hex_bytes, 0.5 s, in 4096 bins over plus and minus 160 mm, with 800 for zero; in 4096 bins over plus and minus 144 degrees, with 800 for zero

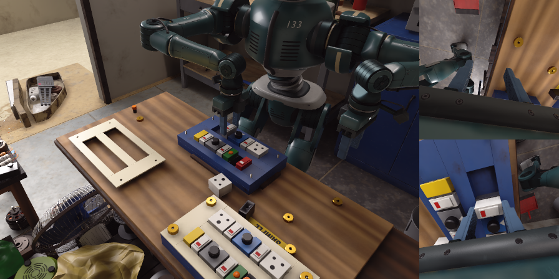R 61 591 828, 0 100 -1, 73 1 69, 44. L 363 536 652, 0 100 -1, -73 0 -68, 56. Base. Camera 672, 0 61 79, 100 0 0

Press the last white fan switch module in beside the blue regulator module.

7FC7FF8B6800800800B128008008008008008007E8800800800
